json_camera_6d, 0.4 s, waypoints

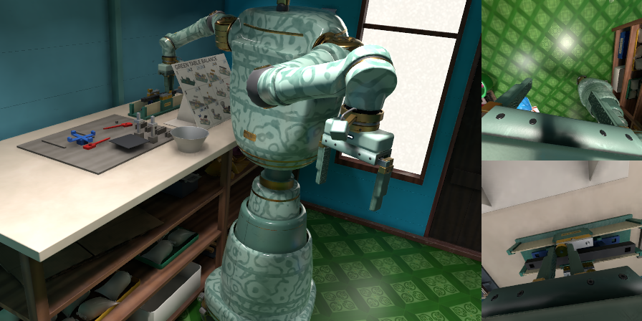R -338 -337 1996, -7 91 40, -46 33 -82, 22. L 192 52 764, -7 92 39, -64 -34 69, 110. Base. Camera 603, 7 -92 -39
{"right": {"position": [-0.338, -0.337, 1.996], "rotation": [0.883, 0.246, -0.399, -0.463, 0.325, -0.825], "gripper": 0.022}, "left": {"position": [0.192, 0.052, 0.764], "rotation": [-0.766, 0.202, -0.610, -0.638, -0.343, 0.689], "gripper": 0.110}, "base": [0.000, 0.000, 0.000]}

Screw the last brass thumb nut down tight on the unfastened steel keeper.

{"right": {"position": [-0.338, -0.339, 1.996], "rotation": [0.879, 0.248, -0.406, -0.471, 0.323, -0.821], "gripper": 0.034}, "left": {"position": [0.192, 0.053, 0.763], "rotation": [-0.766, 0.202, -0.610, -0.638, -0.344, 0.689], "gripper": 0.110}, "base": [0.000, 0.000, 0.000]}
